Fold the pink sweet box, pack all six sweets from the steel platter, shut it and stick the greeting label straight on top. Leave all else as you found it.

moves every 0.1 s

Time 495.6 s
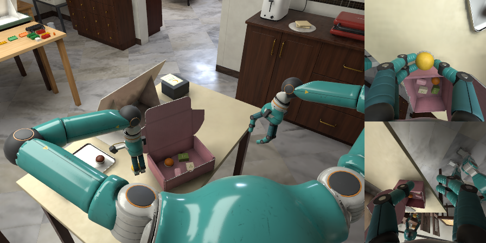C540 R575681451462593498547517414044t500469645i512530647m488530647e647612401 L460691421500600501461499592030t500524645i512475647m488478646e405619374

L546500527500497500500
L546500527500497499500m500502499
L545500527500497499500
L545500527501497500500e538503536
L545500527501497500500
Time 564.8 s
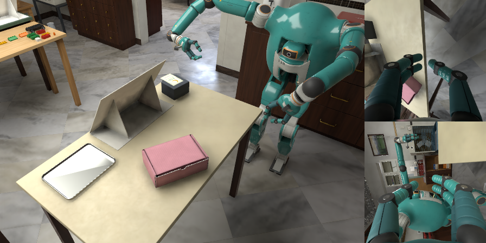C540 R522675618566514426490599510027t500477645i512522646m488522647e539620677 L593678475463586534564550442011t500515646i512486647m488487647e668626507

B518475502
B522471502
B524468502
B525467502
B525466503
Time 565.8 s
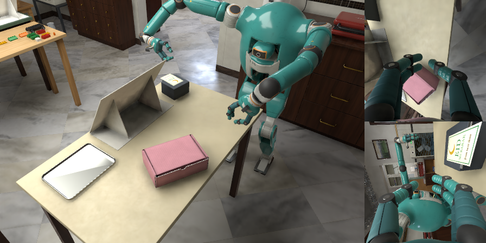C540 R482675615567514427490599510027t500477645i512522646m488522647e496620674 L555679473462586533565550443011t500515646i512486647m488487647e628626507

B512484501
B508489501
hold
hold
hold
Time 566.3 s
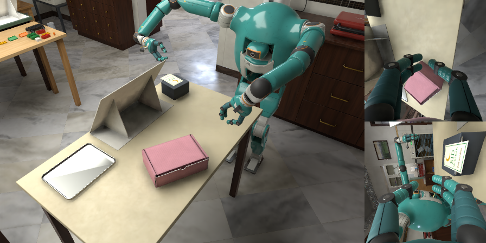C540 R474675615567514427490599510027t500477645i512522646m488522647e490621674 L547679473462587533565550443011t500515646i512486647m488487647e622626507

hold
hold
hold
hold
hold
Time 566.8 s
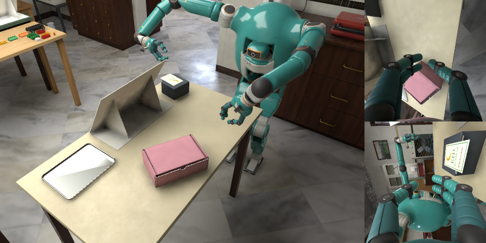C540 R475675615567514427490599510027t500477645i512522646m488522647e490620674 L548678473462586533565550443011t500515646i512486647m488487647e623626507

R491518496
R481536492500499500500
R481543489500499499500
R486542487
R502539483500500500500
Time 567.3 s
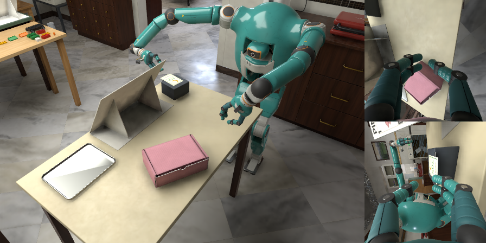C540 R467694610568514428491599510027t500477645i512522646m488522647e486638659 L548679473462586533565550443011t500515646i512486647m488487647e623626506

R516533478
R519520479
R516508483
R509501491
hold
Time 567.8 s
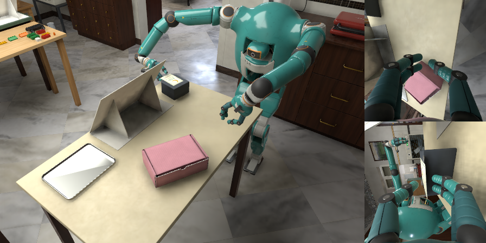C540 R475701601568514428491599510027t500477645i512522646m488522647e485641657 L548678473462586533565550443011t500515646i512486647m488487647e623626507

R500500500
hold
Rt500503500i500496500m500495500
Rt500504500i500495500
Rt500504500m500495500
Rt500504500i500495500m500495500
Rt500504500i500495500m500495500
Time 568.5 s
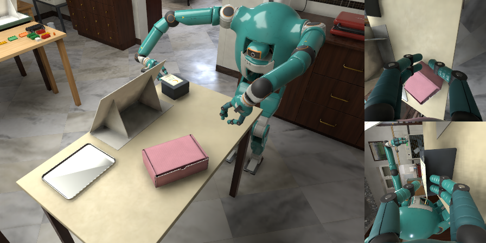C540 R475701601568514428491599510018t500482645i512517646m488517647e485641657 L548678473462586533565550443011t500515646i512486647m488487647e623626507

Rt500504500i500495500m500495500
Rt500504500i500495500m500494500
Rt500504500i500495500m500494500
Rt500504500i500495500m500494500
Rt500504501i500495500m500494500
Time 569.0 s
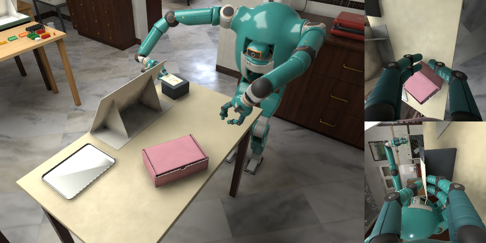C540 R474701601568514428491599510006t500487645i512510647m488509647e485641657 L548678473462586533565550443011t500515646i512486647m488487647e623626507

Rt500504501i500495500
Rt500505500i500496500
Rt500502499i500499500m500498499
Rt500504498i500498499m500495498
Rt500507496i500495497m500492496
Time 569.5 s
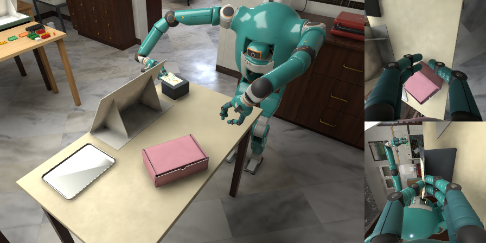C540 R474701601568514428491599510000t500491646i512506647m488506647e485641657 L548678473462586533565550443011t500515646i512486647m488487647e623626507

Rt500508496i500494497m500492496
Rt500508496
Rt500508496m500492497
Re500503504
Re502504510
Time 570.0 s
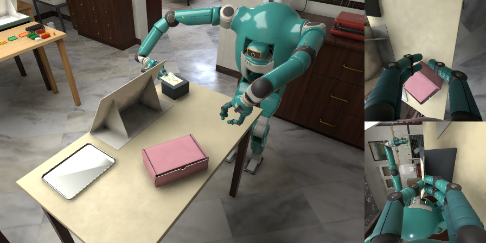C540 R475701601568514428491599510000t500492645i512505646m488505647e486641657 L548678473462586533565550443011t500515646i512486647m488487647e623626507

Re502506511
Re502507511
hold
Re502506509
Re503508512
